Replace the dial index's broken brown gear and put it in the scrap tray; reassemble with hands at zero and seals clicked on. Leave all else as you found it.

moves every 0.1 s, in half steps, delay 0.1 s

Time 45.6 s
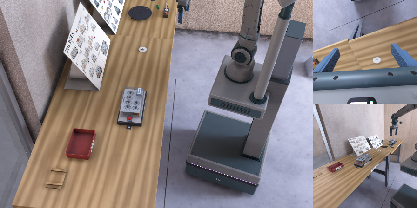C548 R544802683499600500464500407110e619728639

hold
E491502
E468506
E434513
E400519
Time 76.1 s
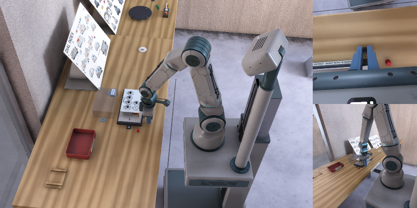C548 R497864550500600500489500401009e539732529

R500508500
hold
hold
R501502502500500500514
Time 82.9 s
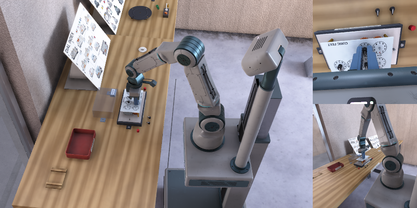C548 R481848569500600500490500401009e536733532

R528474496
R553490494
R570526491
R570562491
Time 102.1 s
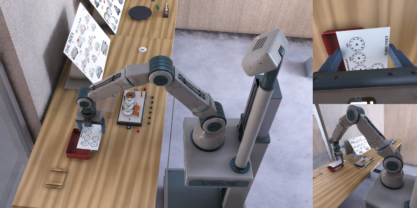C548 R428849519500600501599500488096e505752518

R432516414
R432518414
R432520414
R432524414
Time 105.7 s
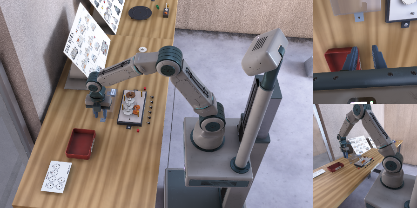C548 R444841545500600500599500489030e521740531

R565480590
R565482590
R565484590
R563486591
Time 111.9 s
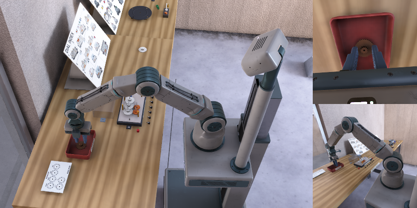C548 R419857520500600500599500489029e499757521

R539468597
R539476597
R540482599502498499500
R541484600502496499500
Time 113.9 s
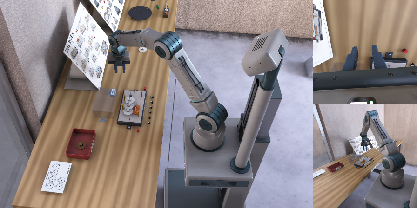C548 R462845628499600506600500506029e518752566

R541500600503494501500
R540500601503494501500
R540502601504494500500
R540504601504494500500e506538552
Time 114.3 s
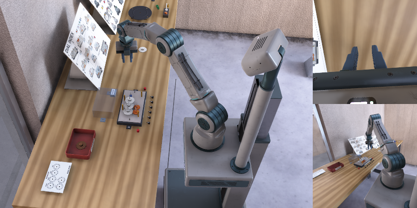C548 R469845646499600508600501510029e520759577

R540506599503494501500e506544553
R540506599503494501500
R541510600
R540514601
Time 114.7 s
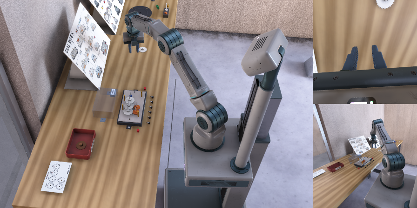C548 R479846670498600510599500514029e522769590

R539520600
R534528584
R525538562
R512536534
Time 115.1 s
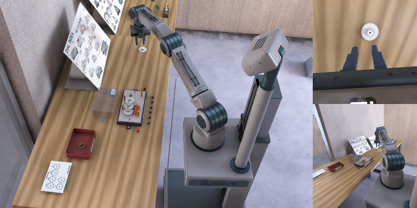C548 R485851686498600510599500514029e525788603

R505520513
hold
R500496500
hold
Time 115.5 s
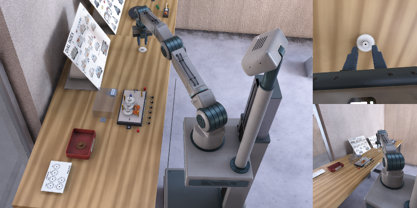C548 R487855689498599510599500514029e525790605

hold
R501524502
R503548501
R503554501
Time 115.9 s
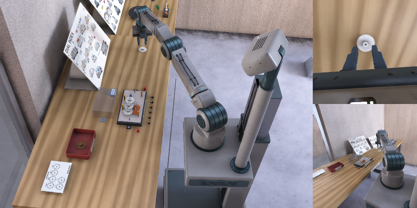C548 R487858690498599510599500514029e525792605

R501538502
R500520500
hold
hold
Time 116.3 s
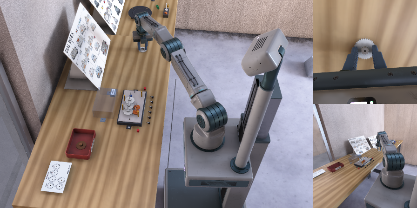C548 R487865690498599510599500514029e525794606

hold
R500500500500502500471
hold
hold
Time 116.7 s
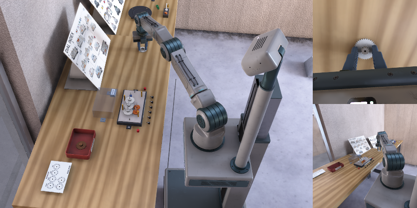C548 R487865690498599510599500513014e525793605

hold
R500496496
R497480479
R495464457
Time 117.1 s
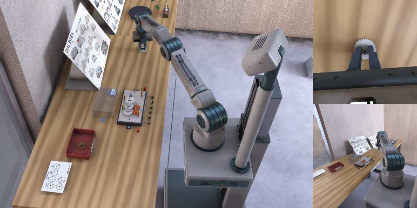C548 R487864688498599510599500513014e525790604

R490456428
R487462406
R485466394499504498500
R485470390499510498500e491412421
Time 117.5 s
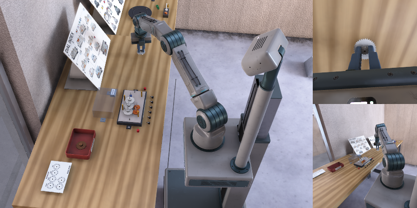C548 R484855668499599511599500511014e524769591

R486472391497512499500e492424420
R488474390498512501500
R488474390500510500500
R485474390499508498500
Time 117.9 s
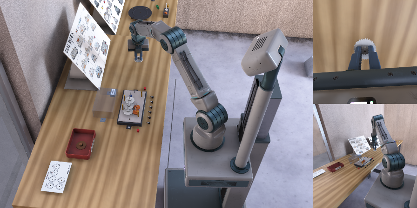C548 R481850648499599510600501504014e524754574

R483476391499508498500
R484478392499508498500
R486478391500508500500
R485480390500510500500
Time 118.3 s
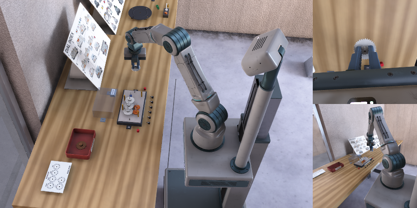C548 R478845622500599511600500497014e527744559

R485482390497512499500
R485484390497512499500
R485488390500508500500
R486494391500504500500
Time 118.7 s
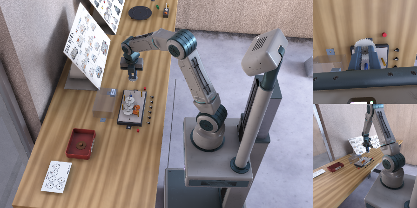C548 R475842601501599510600500491014e531737547

R487508409
R490520432
R494520464
R498512488
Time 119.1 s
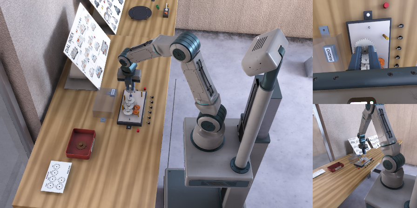C548 R473845586501599510599500490014e532736541

R502506499
hold
R500500500
hold
hold
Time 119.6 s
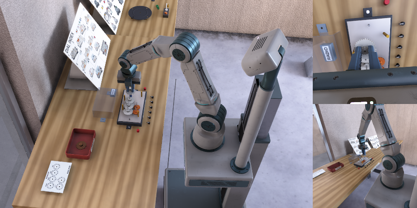C548 R473846586501600510599500490014e532736541

R500504500
R500508500500502500500
R498512501
R498514501
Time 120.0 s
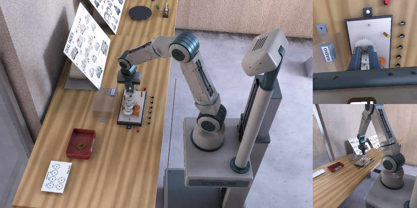C548 R473847586501600510599500489014e531736542

hold
hold
R500500500
hold
R500502500
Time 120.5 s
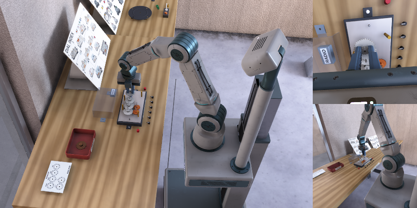C548 R473848586501600510599500489014e531737542

R500510500
R500520500
R500522500
R500520500
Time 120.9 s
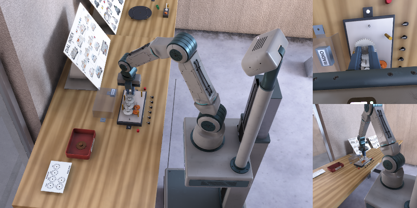C548 R473851586501600510599500489014e529738543

hold
hold
hold
R500502500500500500515
hold
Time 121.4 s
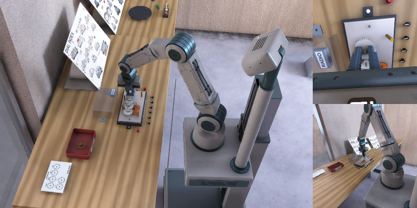C548 R473853586501600510599500489016e528738543

hold
hold
R499486498
R499460498
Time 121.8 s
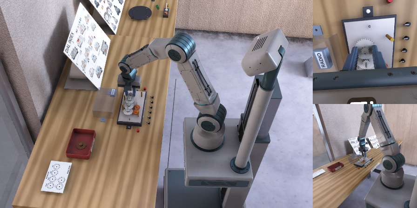C548 R473853586501600510599500489029e529738543

R487442484
R467444456
R447462429e495496466
R438486416497500499500
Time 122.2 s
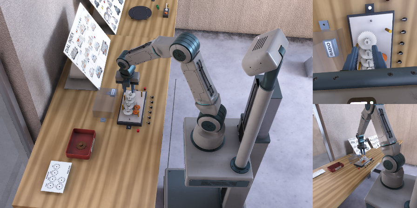C548 R467842578501600510599500489029e532736538

R436502412497500499540
R436508412497500499540
R435508410498500501540
R437508409496500502540
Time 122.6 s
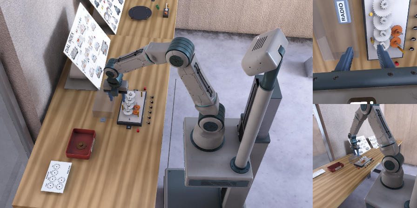C548 R455842562501600508599500489071e525738533

R435508410496500502536
R435508410
R434508409497500499500
R435508410
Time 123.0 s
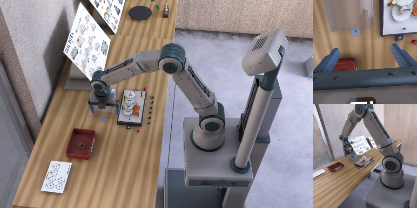C548 R442844543501600506599500489110e516743528

R436508412496500502500
R435508410
R436506412496502502500
R435508410
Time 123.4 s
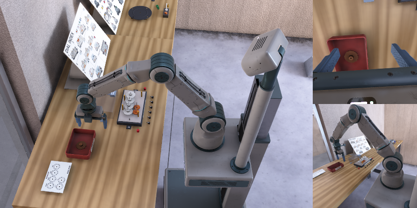C548 R428845524500600504599500489110e506750521

R435508410
R437510409498500501500e451556456
R436510412496500500500e452562458
R436512412494500501500
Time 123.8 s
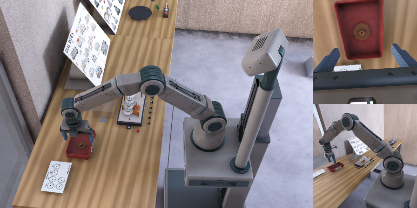C548 R415847505501600503599500488110e496762513

R436514412
R435518410
R442524420
R456534440
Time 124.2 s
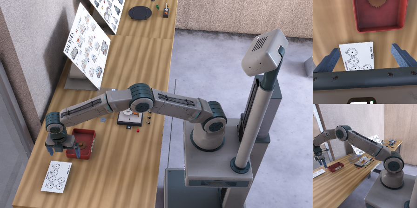C548 R402850486501600501599499488110e485781504

R473532463
R487518484
hold
hold
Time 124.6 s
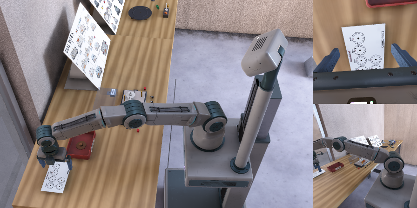C548 R397855479500600501599500488110e481791502

hold
R500500500
R500502500
R500518500
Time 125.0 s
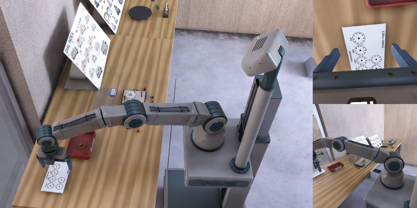C548 R397855480500600500599500488110e481790502

R502538499
R502546499
R500536500
R500520500
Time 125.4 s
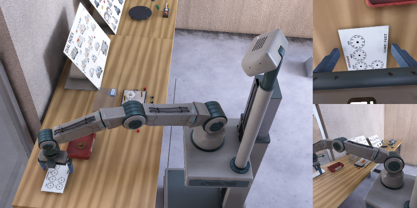C548 R397864479500600500599500488110e481792502

hold
hold
hold
R501500502500500500494
hold
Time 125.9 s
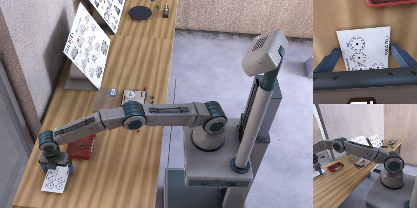C548 R397864479500600500599500488110e481792502

R500500500500500500494
hold
R500500500500500500494
hold
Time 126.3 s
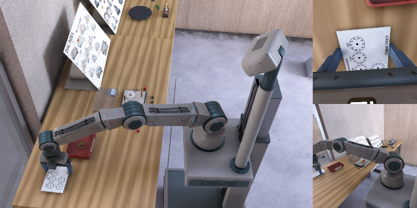C548 R397864479500600500599500488095e481792502

R500500500500500500494
hold
R507490508
R517472523
R531456544
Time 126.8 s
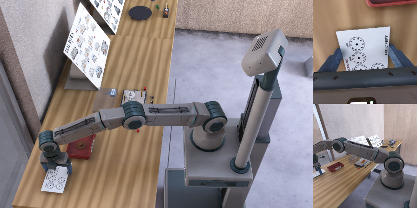C548 R398863480500600501599500488096e482788503

R550456566
R565464581
R570470587
R570474587
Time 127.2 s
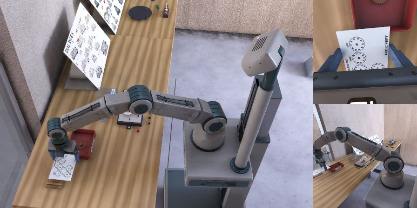C548 R408855495499600500599501488096e492767511

R569478588499500498500
R570480590
R570482590
R570484587e552448533
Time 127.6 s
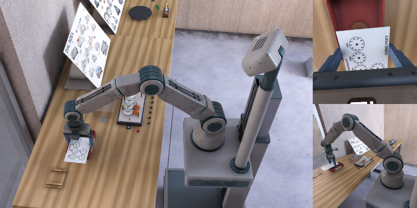C548 R423851513500600500599500488096e503753521

R570484587e553454530
R569484588e551458531
R570486590
R570486590500498500500
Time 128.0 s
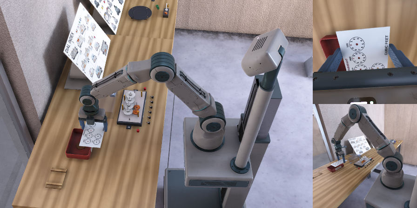C548 R437848532500600500599500488096e514744527

R571486589
R571486589
R569488588
R569492588
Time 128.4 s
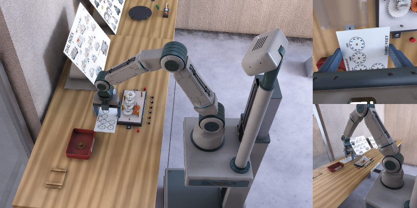C548 R452845550499600500599501489096e525738534

R569494588
R570496590499500498500
R570498590
R565506581
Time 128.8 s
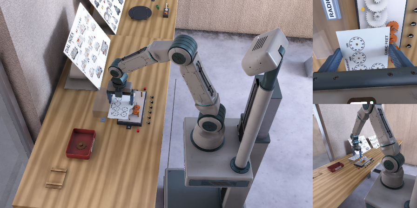C548 R468844571500600500599500489096e532735539

R552518565
R534524545
R517520523
R506508506
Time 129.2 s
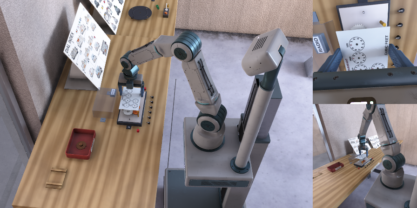C548 R476848581500600500599500489096e533736543

hold
R499500498
hold
hold
R500504500
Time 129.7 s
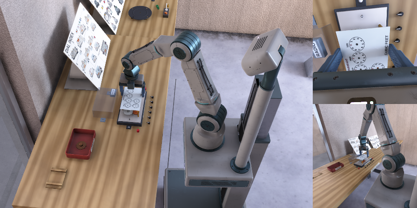C548 R476849581500600500599500489096e533736543

R500508500
R500510500
R500510500
R500514500
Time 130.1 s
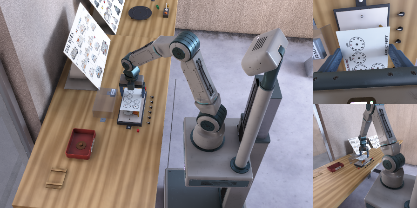C548 R476851582500600500599500489096e532736544

R500516500
R500510500
hold
hold
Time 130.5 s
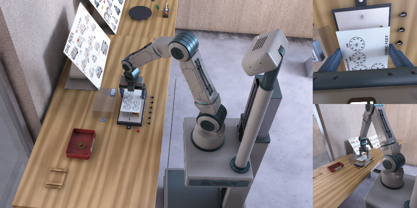C548 R476853582500600500599500489096e531737544

R500502500500500500514
hold
hold
hold
R502486499
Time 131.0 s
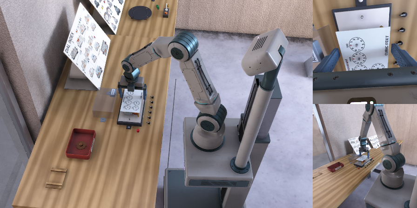C548 R476853582500600500599500489110e531737544

R505460502
R515450506500506500500
R528462514500518500500
R534480516500536500500
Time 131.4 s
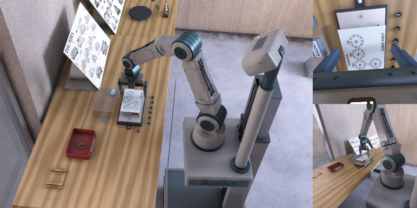C548 R478846582500600500599500486110e537734542

R528494514500554500500
R524502510500566500460
R525508512500570500460
R530510513500570500460
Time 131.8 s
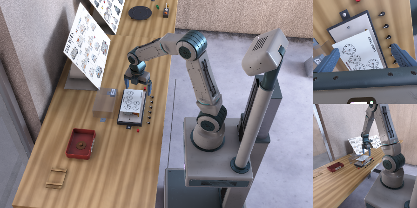C548 R484845585500600500586500449083e539733541

R534514516499570498460
R534516516499570498460
R534518516502570499484
R530516513502570499500
